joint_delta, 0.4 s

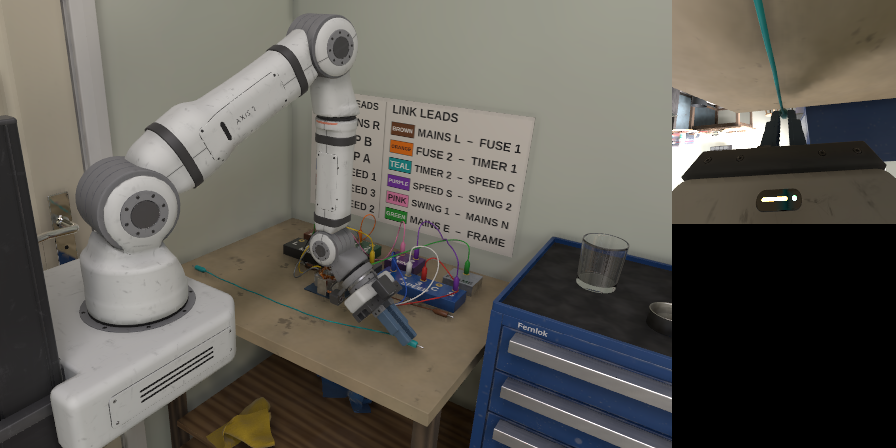R joints 15 54 126 -104 52 1, 428 -275 43, -1 -79 -61, 100 -2 1, 11. Torso joints 602. Base. Camera -376 -642 602, 78 52 -36, 56 -82 3

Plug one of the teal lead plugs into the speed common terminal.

R534335515658363359489 B500500500
